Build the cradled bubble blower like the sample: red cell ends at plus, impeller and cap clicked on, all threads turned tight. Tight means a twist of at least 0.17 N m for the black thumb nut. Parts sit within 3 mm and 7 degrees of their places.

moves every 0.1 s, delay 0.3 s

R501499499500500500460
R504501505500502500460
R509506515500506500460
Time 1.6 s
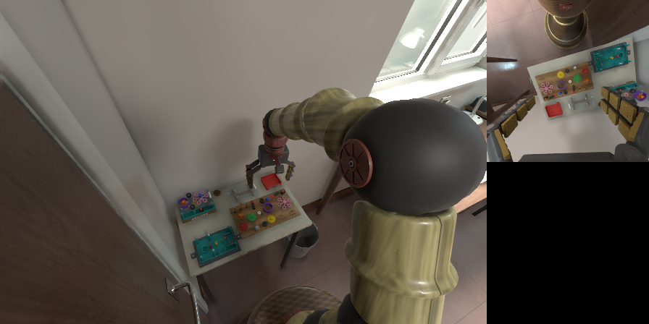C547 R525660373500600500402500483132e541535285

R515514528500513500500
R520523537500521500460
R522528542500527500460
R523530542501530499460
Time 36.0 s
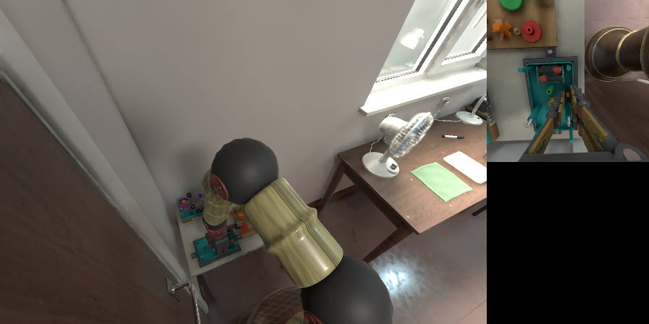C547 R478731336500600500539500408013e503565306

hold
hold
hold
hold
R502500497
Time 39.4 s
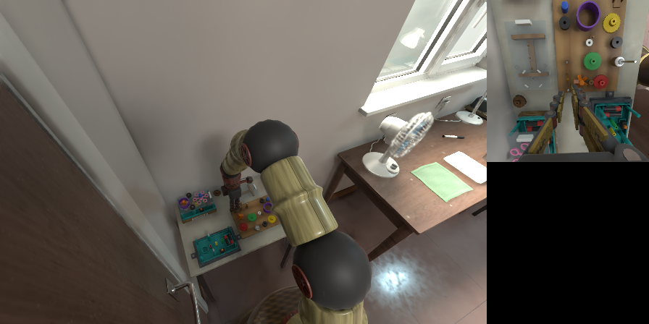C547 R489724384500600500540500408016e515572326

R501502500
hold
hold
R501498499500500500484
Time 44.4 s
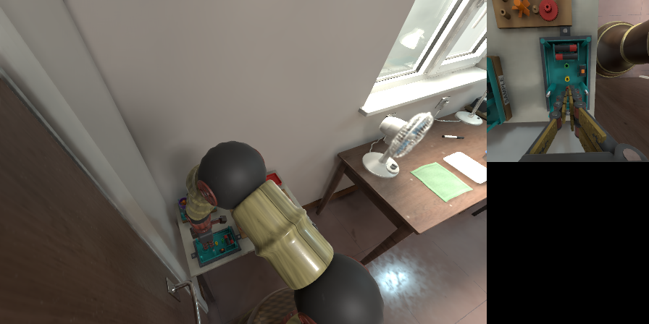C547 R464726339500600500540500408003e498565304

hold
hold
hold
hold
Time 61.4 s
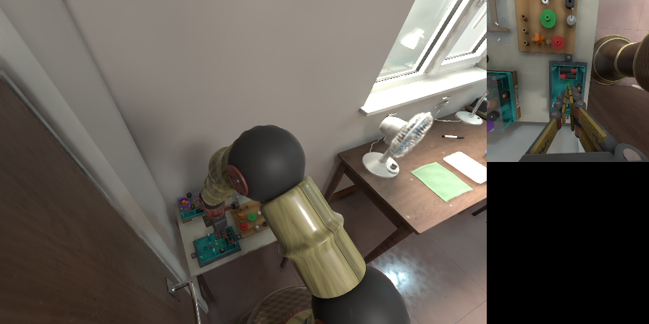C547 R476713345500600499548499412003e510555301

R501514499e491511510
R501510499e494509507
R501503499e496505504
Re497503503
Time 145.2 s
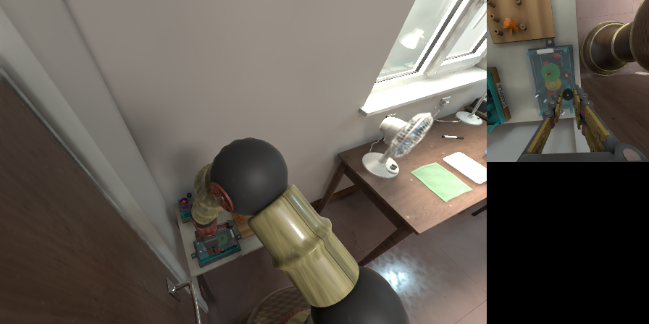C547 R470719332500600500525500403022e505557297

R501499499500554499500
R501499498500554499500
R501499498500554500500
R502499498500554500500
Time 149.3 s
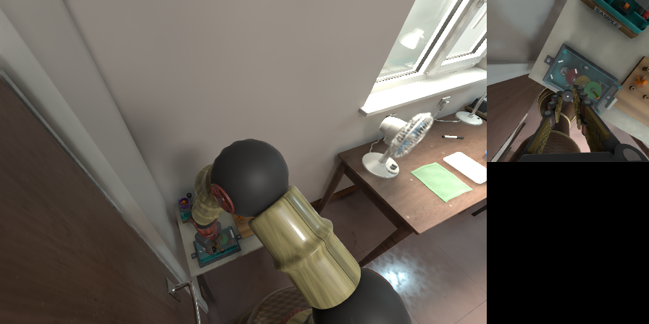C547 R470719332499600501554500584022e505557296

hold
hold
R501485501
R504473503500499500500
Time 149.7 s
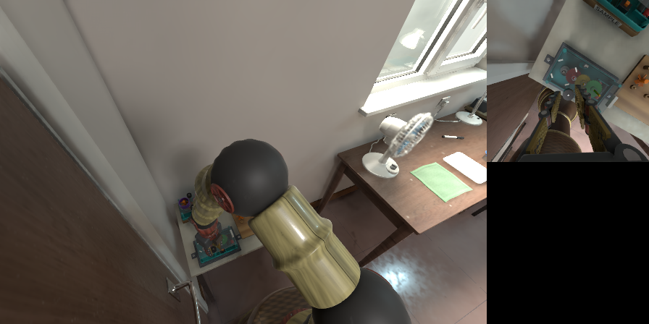C547 R470719332500600500555500584032e505557297

R511464512500494500500
R520467521500488500500
R527478532500480500500
R533493538499474499500
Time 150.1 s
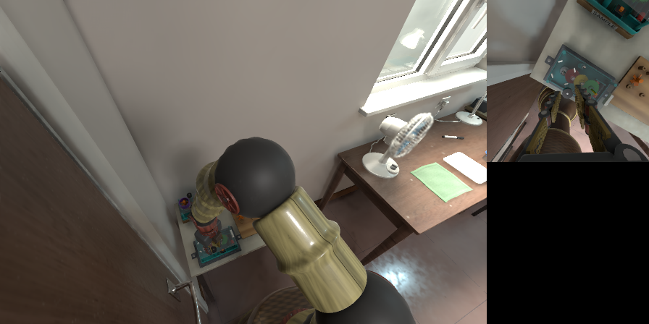C547 R472712333500600500554500584032e510552293

R534505542500469499500
R534512541500466500500
R534514540500463500500
R535513540501462500500
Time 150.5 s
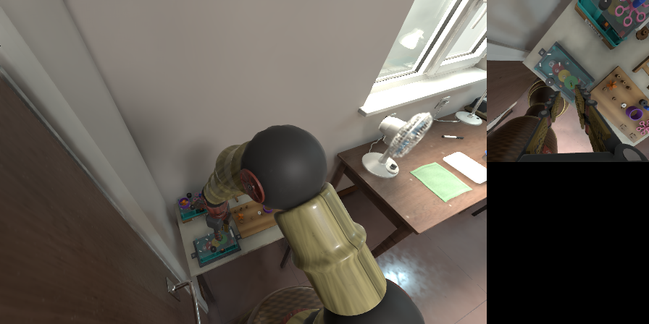C547 R480705345499600500531501595032e516550297

R535513540501462500500
R535514539501462500500
R534514540501462499500
R534514540501462499500
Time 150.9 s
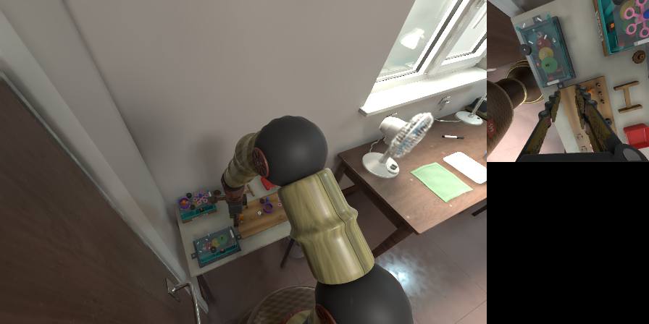C547 R494711362499600499480501598032e521556308

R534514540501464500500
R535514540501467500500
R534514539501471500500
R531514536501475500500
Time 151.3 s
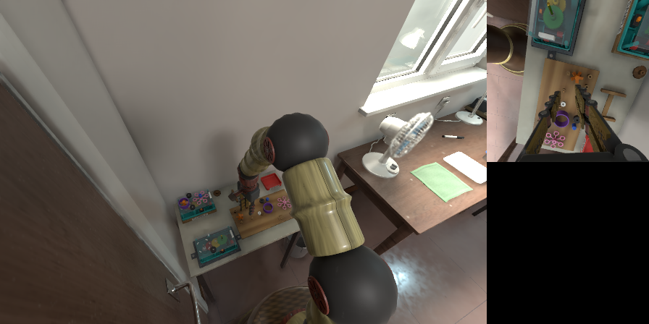C547 R508717379500600499432501573032e526563320

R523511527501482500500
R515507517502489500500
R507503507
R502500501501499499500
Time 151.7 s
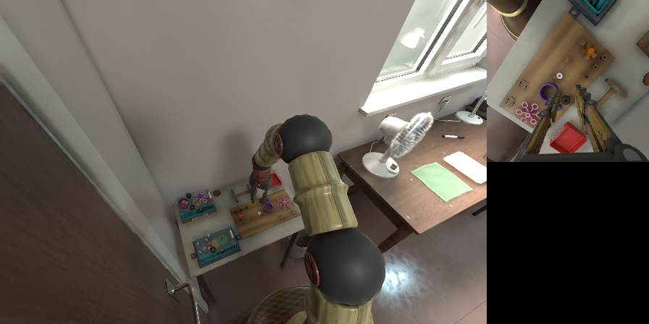C548 R521724395500600499407500538032e533572331

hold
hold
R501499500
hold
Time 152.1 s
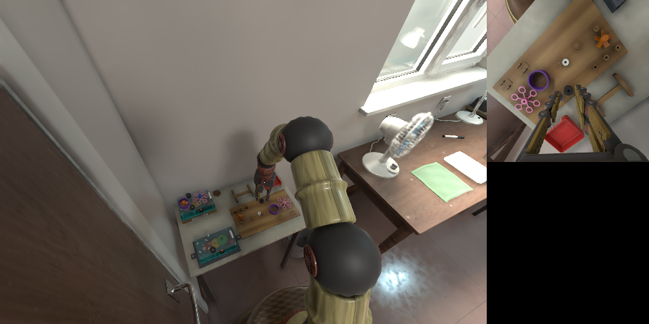C548 R525726400500600500404500529032e535575334

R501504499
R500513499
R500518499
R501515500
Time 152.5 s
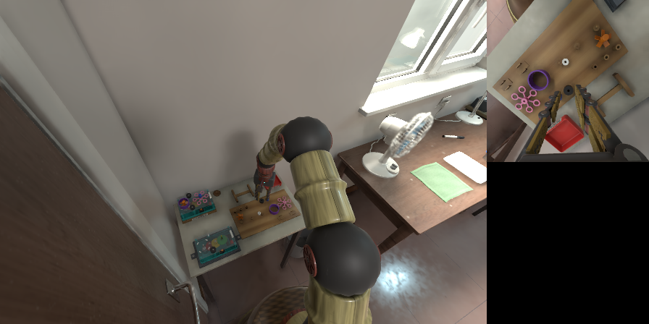C548 R525726400500600500404500529032e535576334

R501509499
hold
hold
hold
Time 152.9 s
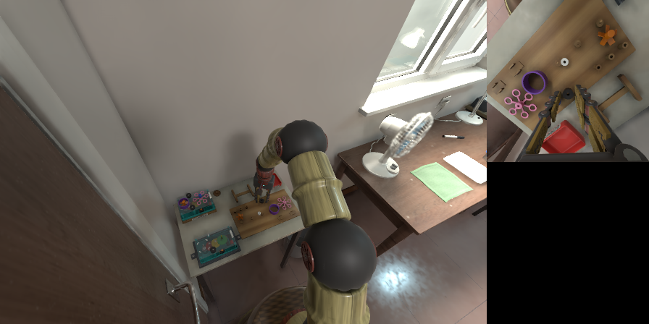C548 R525733400501600500404501529032e534580337

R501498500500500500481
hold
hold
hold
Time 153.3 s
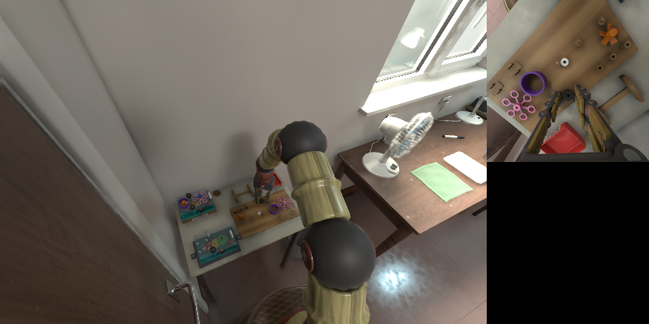C548 R525733400501600500404500529032e534580337

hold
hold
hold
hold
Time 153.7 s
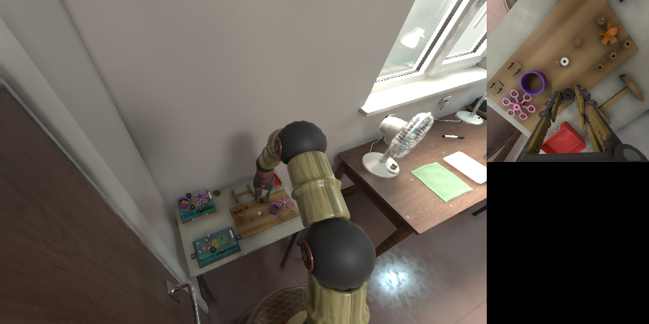C548 R525733400501600500404501529030e534580337

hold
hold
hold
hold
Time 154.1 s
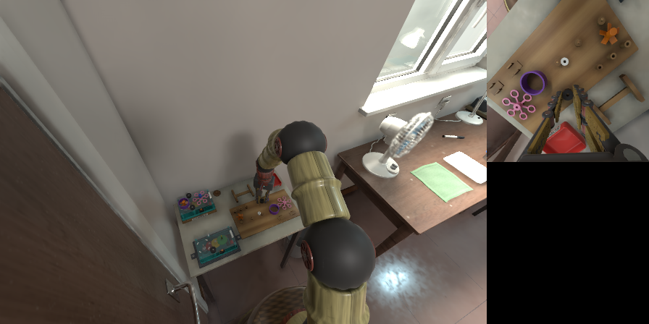C548 R525733400501600500404501529022e534580337

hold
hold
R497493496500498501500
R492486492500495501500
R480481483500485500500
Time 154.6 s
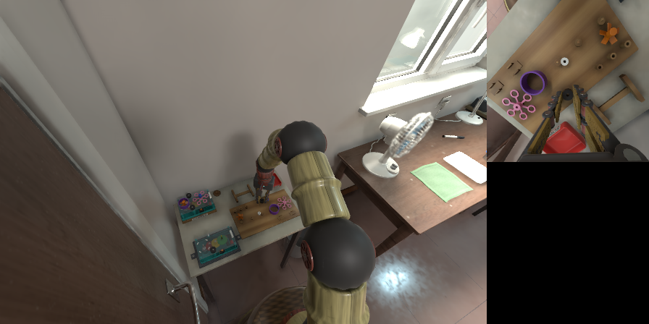C548 R525733400501600500404501529022e534580337

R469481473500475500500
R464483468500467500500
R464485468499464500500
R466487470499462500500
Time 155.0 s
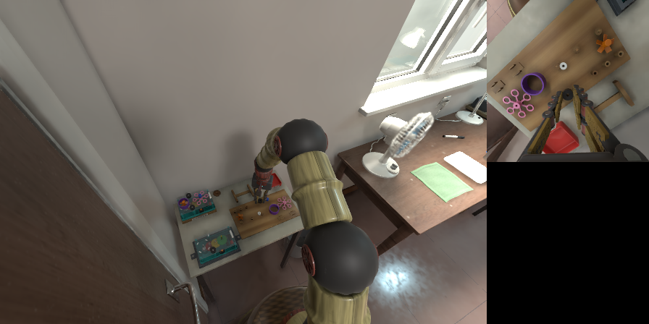C548 R519728395500600500401500514022e530574331

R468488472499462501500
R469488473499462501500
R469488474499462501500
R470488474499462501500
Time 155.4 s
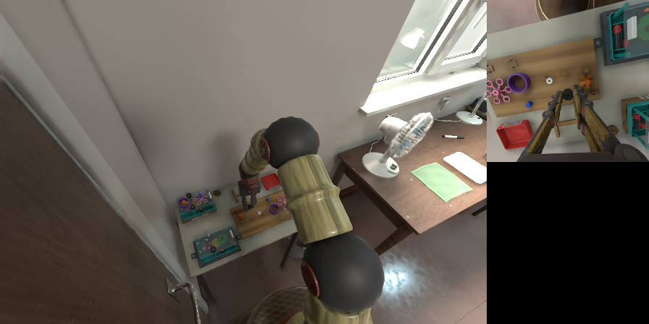C547 R506723385501600501405501469022e524569325

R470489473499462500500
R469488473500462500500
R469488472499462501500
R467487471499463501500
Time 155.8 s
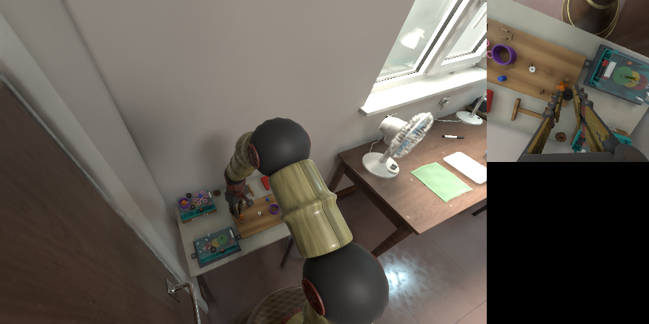C547 R491718372500600500441500419022e516563316

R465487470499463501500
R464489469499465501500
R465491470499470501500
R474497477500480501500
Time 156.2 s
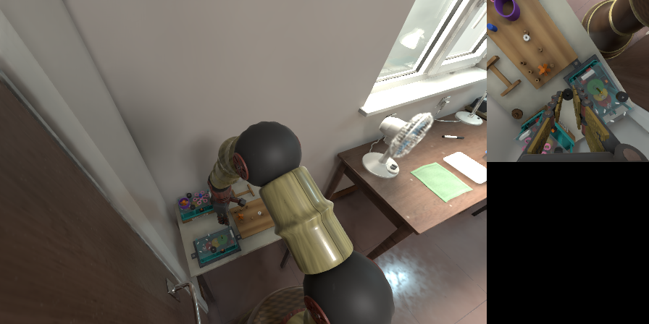C547 R479714362500600500486500401022e512560310

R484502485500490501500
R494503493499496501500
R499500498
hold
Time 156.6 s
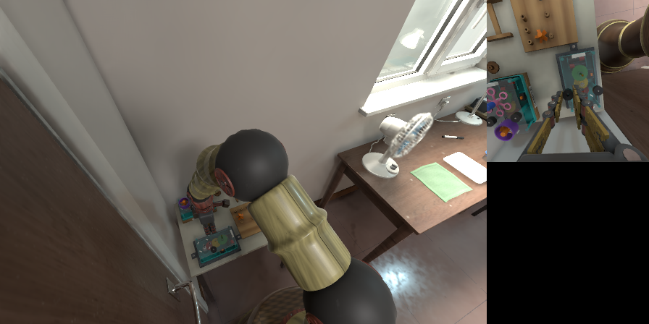C547 R465711351500600501528500404022e506558302

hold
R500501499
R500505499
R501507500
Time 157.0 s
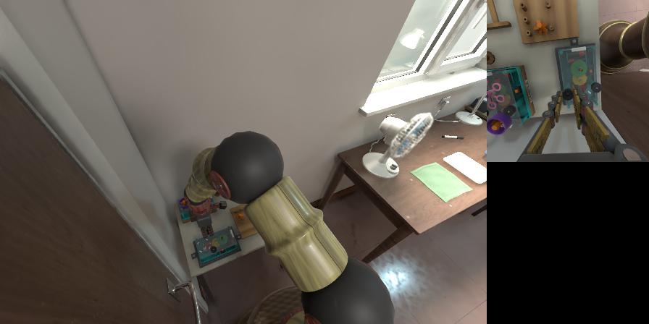C547 R463713349500600500532500405022e504559302

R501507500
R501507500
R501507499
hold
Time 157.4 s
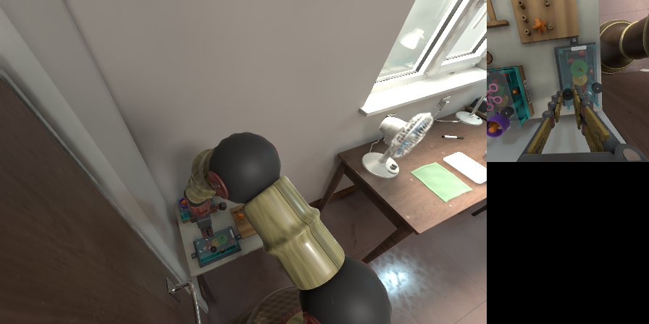C547 R463715349500600500532500405022e503561304

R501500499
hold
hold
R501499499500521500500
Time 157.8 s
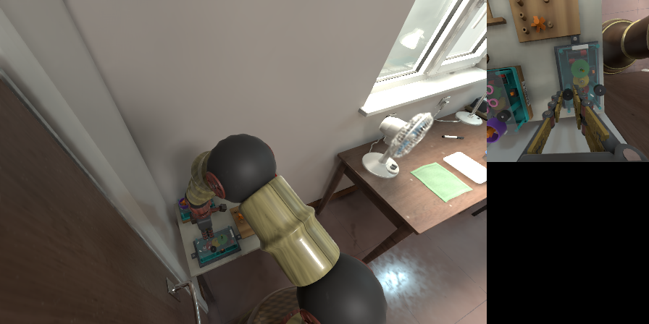C547 R463718349500600500532500405022e502562304

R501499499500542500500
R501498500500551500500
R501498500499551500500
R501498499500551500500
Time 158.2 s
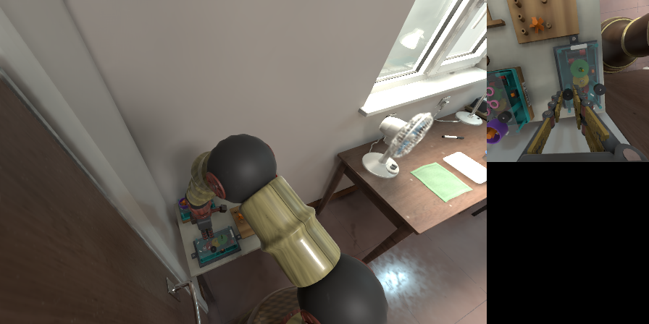C547 R463718349499600501513501401022e502562304

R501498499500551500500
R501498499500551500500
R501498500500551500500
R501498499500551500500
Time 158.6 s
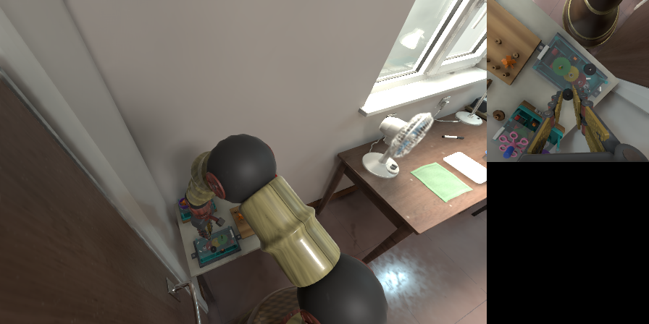C547 R463718349500600501442501418022e502562304

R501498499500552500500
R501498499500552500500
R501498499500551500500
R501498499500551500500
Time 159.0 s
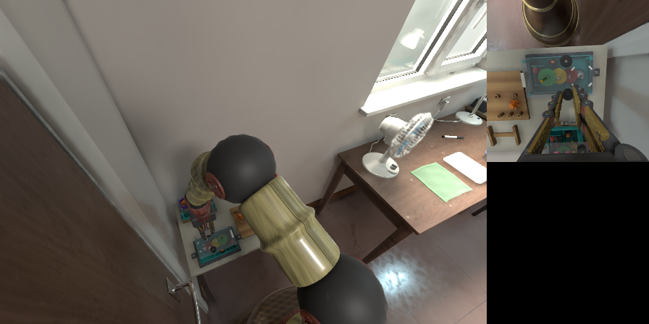C547 R463718349500600500405500470022e502562304

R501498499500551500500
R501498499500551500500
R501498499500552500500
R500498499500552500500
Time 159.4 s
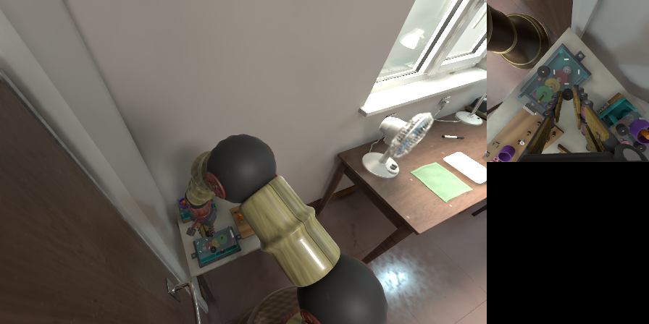C547 R463718349500600500409500542022e502562304

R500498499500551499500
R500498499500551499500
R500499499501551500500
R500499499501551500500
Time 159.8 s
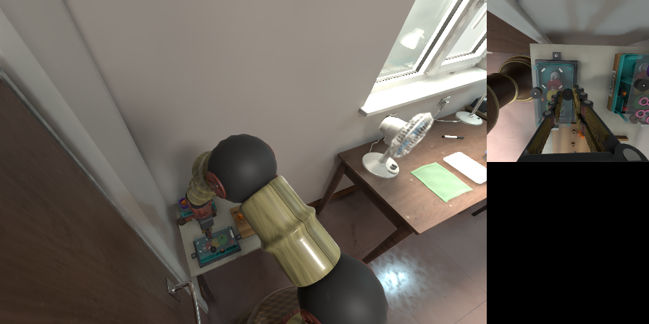C547 R463718349500600499471501596022e502562305

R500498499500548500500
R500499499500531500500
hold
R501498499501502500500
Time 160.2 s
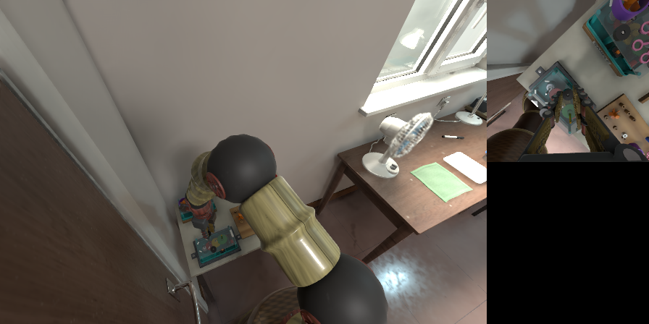C547 R463718349500600500535500594022e502562305

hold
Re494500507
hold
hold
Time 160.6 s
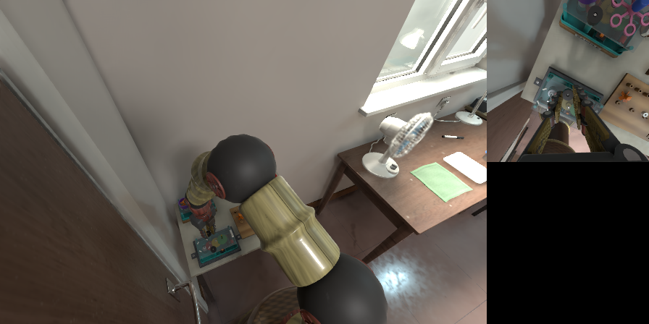C547 R463718349500600500559500580022e502562304

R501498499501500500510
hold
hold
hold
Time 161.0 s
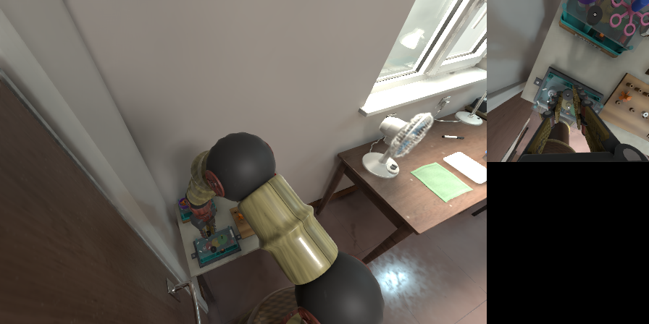C547 R463718349500600499559501580022e502561305

hold
hold
R501499500500496500500
R501499500500478500500
